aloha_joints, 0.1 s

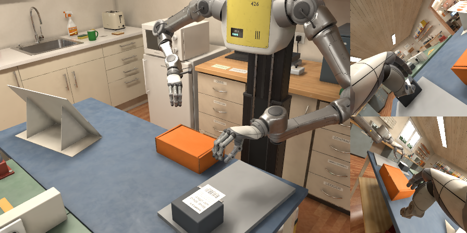R joints -6 70 -53 128 -37 -15 77, 377 -201 981, 29 28 -91, 66 63 40, 66, tips 12 9 134, 25 92 135, 6 92 135, -12 93 131. L joints 8 45 -40 101 -40 -16 77, 619 226 983, 60 -17 -78, -69 38 -62, 32, tips 15 -27 134, 24 -75 135, 7 -74 135, -11 -76 132. Torso joints 899. Base. Camera 1350 741 1592, -63 -63 -45, -68 73 -6
[0.138, 0.789, -0.690, 1.758, -0.694, -0.282, 1.343, 0.31, 0.015, -0.027, 0.134, 0.024, -0.075, 0.135, 0.007, -0.074, 0.135, -0.011, -0.076, 0.132, -0.099, 1.218, -0.927, 2.241, -0.650, -0.267, 1.342, 0.64, 0.012, 0.009, 0.134, 0.025, 0.092, 0.135, 0.006, 0.092, 0.135, -0.012, 0.093, 0.131, 0.899, 0.000, 0.000, 0.000]

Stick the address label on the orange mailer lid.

[0.053, 0.602, -0.480, 1.669, -0.878, -0.226, 1.408, 0.31, 0.014, -0.027, 0.134, 0.024, -0.075, 0.135, 0.007, -0.074, 0.135, -0.011, -0.076, 0.132, -0.099, 1.217, -0.926, 2.240, -0.651, -0.267, 1.342, 0.64, 0.011, 0.009, 0.133, 0.025, 0.092, 0.135, 0.006, 0.092, 0.135, -0.012, 0.094, 0.131, 0.899, 0.000, 0.000, 0.000]
